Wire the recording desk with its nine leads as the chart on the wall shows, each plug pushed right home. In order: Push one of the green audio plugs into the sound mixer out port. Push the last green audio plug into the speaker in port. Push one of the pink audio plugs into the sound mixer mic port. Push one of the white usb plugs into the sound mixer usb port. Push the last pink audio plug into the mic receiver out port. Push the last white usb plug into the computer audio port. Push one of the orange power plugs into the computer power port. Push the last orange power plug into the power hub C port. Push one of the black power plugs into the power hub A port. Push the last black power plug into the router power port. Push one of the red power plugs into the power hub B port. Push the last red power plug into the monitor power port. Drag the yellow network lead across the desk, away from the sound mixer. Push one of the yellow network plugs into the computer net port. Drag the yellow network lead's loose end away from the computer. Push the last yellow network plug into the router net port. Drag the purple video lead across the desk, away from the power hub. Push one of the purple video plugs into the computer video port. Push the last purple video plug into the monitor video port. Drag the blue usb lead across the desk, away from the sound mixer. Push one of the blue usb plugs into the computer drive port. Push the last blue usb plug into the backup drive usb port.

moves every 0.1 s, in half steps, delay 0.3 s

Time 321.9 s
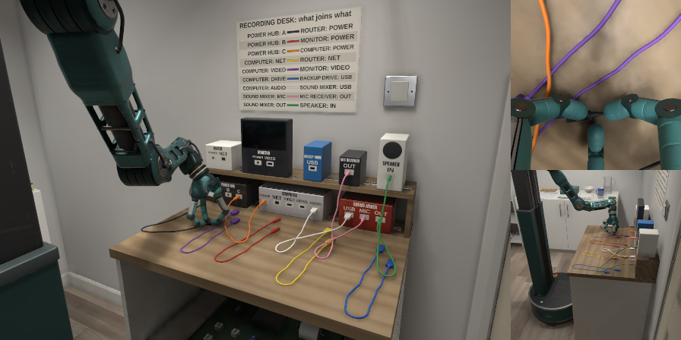C515 R460605486500600499402501519021t500481637i516509637m484509636e437542424

R502500504500524500500
R504500505500530500500
R503500502500532500500
R503500502500532500500
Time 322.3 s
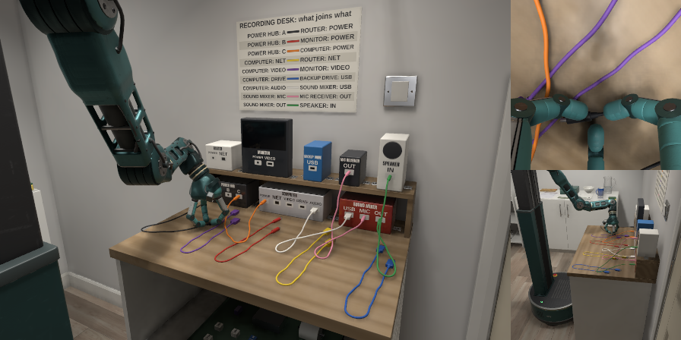C515 R460605486500600499404501527021t500481637i516509637m484509636e438541426

R503498502500530500500
R502498501500520500500
hold
hold
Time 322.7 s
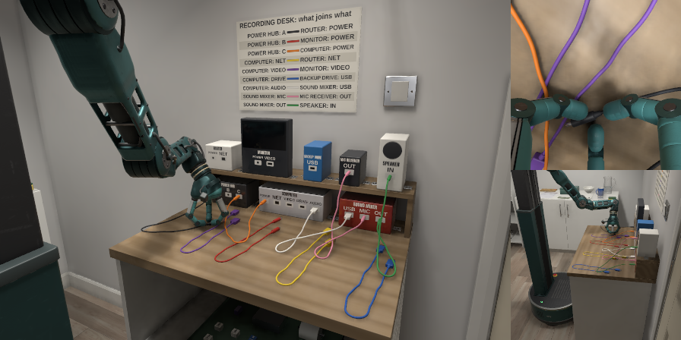C515 R461605487500600499412501547021t500481637i516509637m484509636e439538431

hold
R501502503
R501504503502498501500
R501508503
R500510500
